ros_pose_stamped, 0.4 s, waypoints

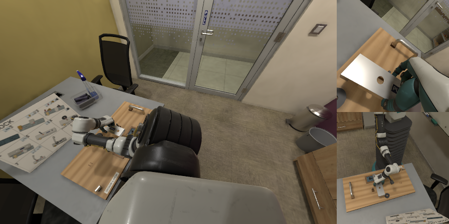R 451 -450 111, 0 0 -100, -28 -96 0, 37, tips 15 10 125, 15 79 125, 7 45 63, -10 42 56, -22 41 51. Base. Head -83 51. Camera 1 -82 796, 7 -63 -78, -99 -12 0
pose: {position: {x: 0.4506, y: -0.4504, z: 0.1113}, orientation: {x: 0.990, y: -0.142, z: 0.002, w: 0.001}}
gripper: {position: 0.0369}
thumb: {thumb_x: 0.0153, thumb_y: 0.0100, thumb_z: 0.1245}
index: {index_x: 0.0155, index_y: 0.0791, index_z: 0.1253}
middle: {middle_x: 0.0065, middle_y: 0.0447, middle_z: 0.0625}
ring: {ring_x: -0.0097, ring_y: 0.0422, ring_z: 0.0562}
little: {little_x: -0.0217, little_y: 0.0415, little_z: 0.0512}
base: {forward: 0.0000, left: 0.0000, turn_left: 0.000}
head: {pan: -1.452, tilt: 0.886}

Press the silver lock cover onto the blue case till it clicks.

pose: {position: {x: 0.4456, y: -0.4473, z: 0.1170}, orientation: {x: 0.995, y: -0.103, z: -0.001, w: -0.007}}
gripper: {position: 0.0214}
thumb: {thumb_x: 0.0164, thumb_y: 0.0314, thumb_z: 0.1217}
index: {index_x: 0.0173, index_y: 0.0581, index_z: 0.1214}
middle: {middle_x: 0.0066, middle_y: 0.0447, middle_z: 0.0625}
ring: {ring_x: -0.0098, ring_y: 0.0424, ring_z: 0.0560}
little: {little_x: -0.0214, little_y: 0.0415, little_z: 0.0511}
